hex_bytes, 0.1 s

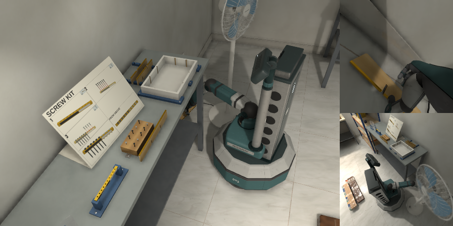R -25 1814 1839, 9 99 11, -78 0 63, 33, tips 15 14 110, 15 80 110, 6 44 73. Base. Camera 1837, -6 70 71, 100 8 0

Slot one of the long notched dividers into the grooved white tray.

7BD7F980E8007D87E3A62800800800800800800800800800800800800
